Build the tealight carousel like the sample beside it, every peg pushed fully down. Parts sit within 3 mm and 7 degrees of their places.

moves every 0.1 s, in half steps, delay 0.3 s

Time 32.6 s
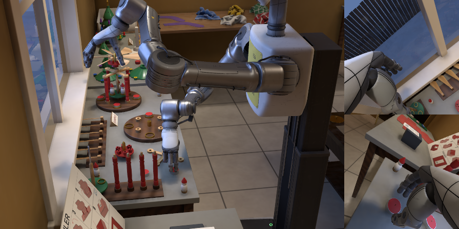C527 R501735604500600500495500400047t513519634i526583636m507582636r489543571e535698707 L440623607500600500600500503103t509510633i525388635m506387635r489387631e497601529

R504520500e506506498
Re502502498
hold
hold
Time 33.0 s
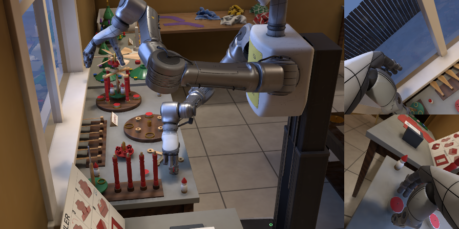C527 R501738604500600500495500400047t513519634i526583636m507582636r489543571e537699707 L440623607500600500600500503103t509510633i525388635m506387635r489387631e497602529

hold
hold
hold
R502500500
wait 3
Rt501504500i500495500m500496500
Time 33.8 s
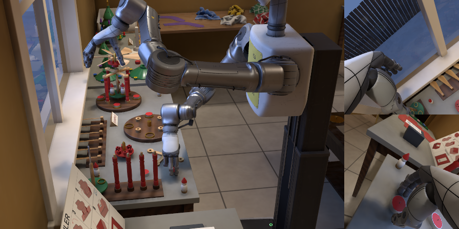C527 R501740604500600500495500400047t513519634i526583636m507582636r489543571e538700707 L440623607500600500600500503103t509510633i525388635m506387635r489387631e497602529

Rt501506500i500494500m500494500
Ri500494500m500494500
Rt501505500i500494500m500494500
Rt501505500i500494500m500494500
Rt500500499i500493500m500494500
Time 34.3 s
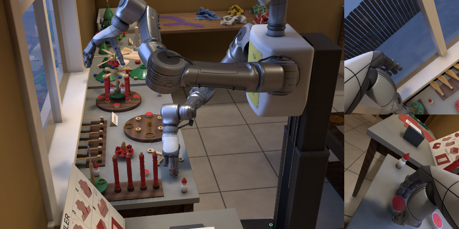C527 R501740604500600500495500400038t514523634i526578636m507577636r489543571e538700707 L440623607500600500600500503103t509510633i525388635m506387635r489387631e497602529

Rt500504499i499498499m500498499
R502500500t501510498i499497499m500498498r500500498
Rt502516497i499497498m500497498r500500497
Rt501514497i499495498m500495498r500500497
